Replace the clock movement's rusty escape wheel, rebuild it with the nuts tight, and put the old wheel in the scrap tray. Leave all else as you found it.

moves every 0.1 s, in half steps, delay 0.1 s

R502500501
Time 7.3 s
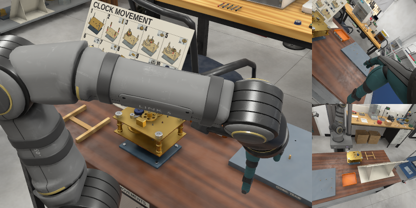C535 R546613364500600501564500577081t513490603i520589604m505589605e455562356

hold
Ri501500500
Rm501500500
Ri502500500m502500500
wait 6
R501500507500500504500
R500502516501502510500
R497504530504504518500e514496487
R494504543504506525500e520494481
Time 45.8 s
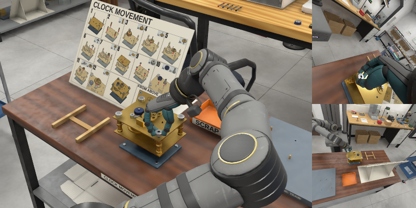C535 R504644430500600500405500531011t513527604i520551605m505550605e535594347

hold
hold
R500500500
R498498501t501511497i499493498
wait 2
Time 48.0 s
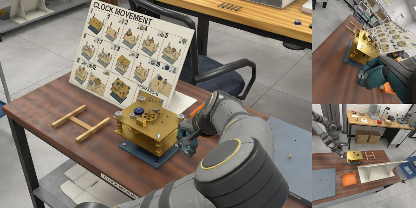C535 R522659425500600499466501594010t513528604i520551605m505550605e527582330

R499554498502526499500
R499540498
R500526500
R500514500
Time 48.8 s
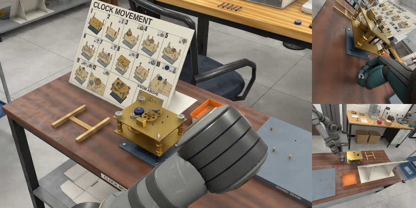C535 R522672425500600500488500599010t513528604i520551605m505550605e523577338

Rt500499500i500501500m500501500
R500498500t500499500i500501500
R502486499t500498500i500502500m500502500
R502472499t500498500i500502500m500503500
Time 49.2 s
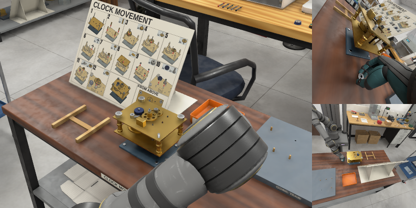C535 R522672425500600500488500599014t513526604i520553606m505551605e523577338

R502462499t500495500i500505500m500506500
R501460502
R501472502
hold
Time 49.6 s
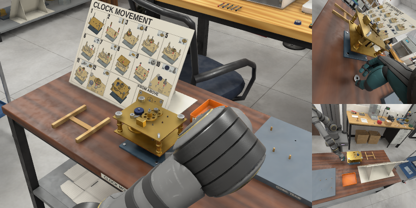C535 R522667425500600500488500599022t512522605i520557606m505556605e521576335

hold
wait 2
R502498499
R504492499502502499500
R510480499503502497500
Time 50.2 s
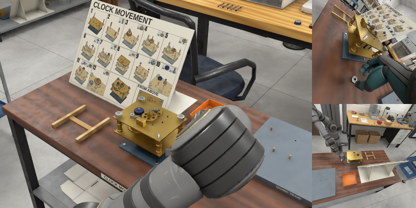C535 R522665425500600500488500599024t512521604i521558606m505557605e521575334

R516466499505504496500
R525450498506506494500e478484476
R530436497510508493500e467478470
R534424495512508490500e457474465
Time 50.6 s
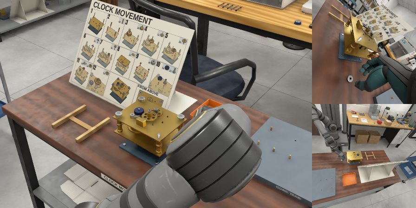C535 R525660425502600502490498599024t512521604i521558606m505558605e519574332

R535414491511508488500e450474463
R534410487510508486500e442472464
R529408485508506485500e433470469
R522412484506506486500e428470477
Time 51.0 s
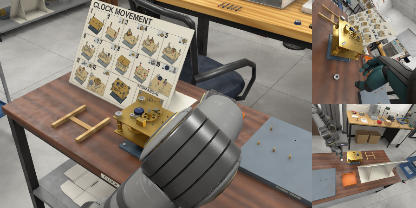C535 R531646424509599509494492600024t512521604i521558606m505558605e511569326

R514418485503504484500e422470487
R506430486501504485500e419472496
R498446488498500486500e421474508
R491464492493500490500e425476522
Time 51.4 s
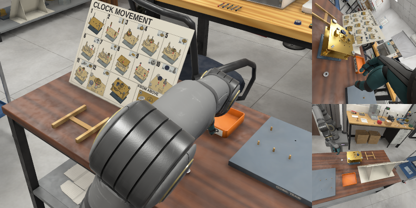C535 R534632421518598511496489599024t512521604i521558606m505558605e498564322

R487482498490498495500e433480534
R482498504489496499500e443484544
R481514506489494504500e453488551
R480526509487494506500e465490553
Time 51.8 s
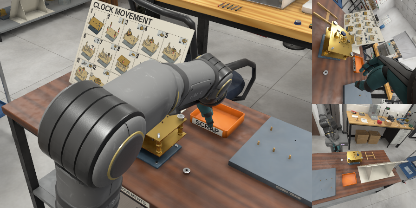C535 R532627420523597507495494600024t512521604i521558606m505558605e486561327

R480536511488494510500e478494555
R481542512490494516500e490498554
R481544512493494519500e499500549
R481542512495496518500
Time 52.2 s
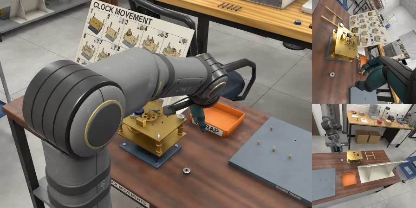C535 R527633422516599501491501600024t512521604i521558606m505558605e481559338

R483538512497496518500
R485532511499496517500
R488526510501498516500
R492518509502498514500
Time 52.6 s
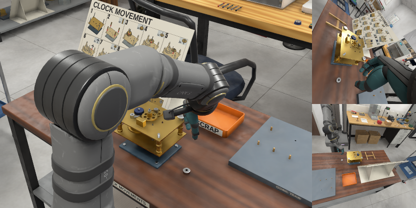C535 R524639424507600499489502599024t512521604i521558606m505558605e482560343

R496514506501498510500
hold
hold
R500500500501500502500
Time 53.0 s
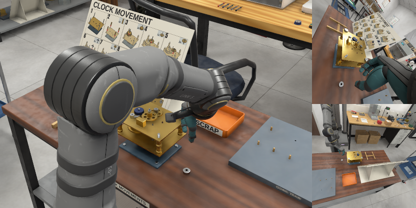C535 R523642425501600500487500599024t512521604i521558606m505558605e484560346

hold
hold
R501504502500506500500
R500522506500532500500
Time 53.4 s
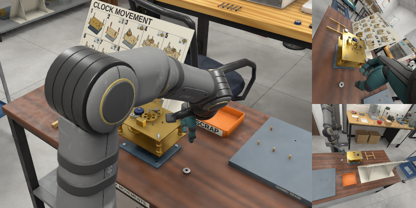C535 R522642425500600500488500599024t512521604i521558606m505558605e484560346

R500542513500560500500
R498546513500570500500
R500538513500564500500
R499528511499554498500
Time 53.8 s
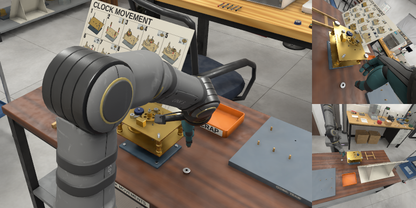C535 R522648427500600499519501598024t512521604i521558606m505558605e483560346

R499524511499550498500
R497520511502548499500
R499510511502548499500
R499502511502546499500
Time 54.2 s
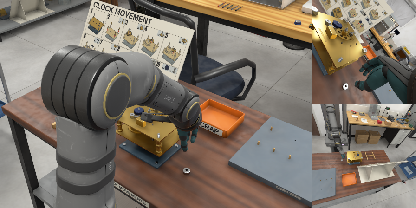C535 R522652428500600499543501590024t512521604i521558606m505558605e482560347

R501496510502548499500
R504494511502548499500
R504484511502558499500
R501470516500578500500
